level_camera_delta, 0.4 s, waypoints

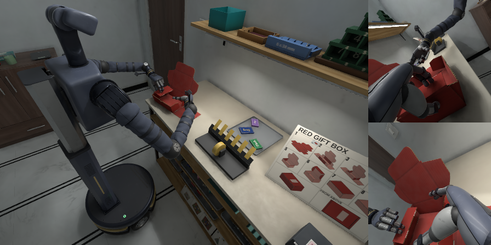R -9 685 1042, -71 20 67, 70 9 71, 96, tips 15 -12 123, 24 105 124, 6 106 125, -10 40 66, -21 39 60. L -170 730 1167, 32 88 -34, -60 47 64, 42, tips 15 -17 124, 24 -75 125, 7 -74 125, -10 -41 65, -22 -40 59. Base. Camera 807, 2 67 74, 100 -2 0

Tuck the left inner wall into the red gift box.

R500499500500501501499t500501501i500500499m500500500r500500500l502497501 L500501500500498500499t500498500i500501500m500501500r500500500l500500500 B500500500
